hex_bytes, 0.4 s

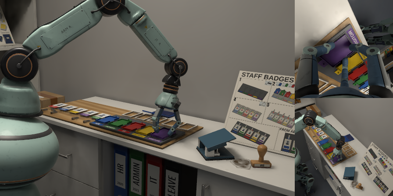R 62 430 1285, -20 96 -17, -96 -17 21, 46, tips 0 -35 146, 21 12 144, -27 21 146. Base. Camera 477, 0 23 97, 100 -2 0

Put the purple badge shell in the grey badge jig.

8087F882485D8A4832C7F800800800800800800800800800800800800
